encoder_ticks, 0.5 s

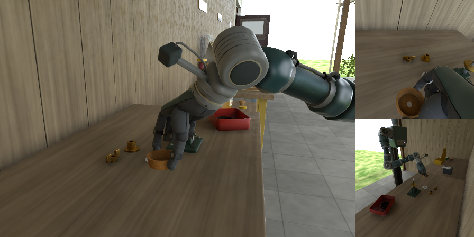R joints 20 13 -44 105 -11 -88 84, 525 1 68, 18 25 -95, 82 -57 1, 33, tips 15 13 124, 15 77 126, 7 44 63, -10 41 57, -22 41 52. Torso joints 826. Camera 275 410 269, 46 -85 -26, -88 -48 1
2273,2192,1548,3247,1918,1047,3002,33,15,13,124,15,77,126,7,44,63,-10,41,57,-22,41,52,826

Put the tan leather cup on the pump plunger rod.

2335,2236,1668,3324,1968,891,2979,18,15,24,123,16,67,125,7,45,62,-10,43,56,-21,41,51,826
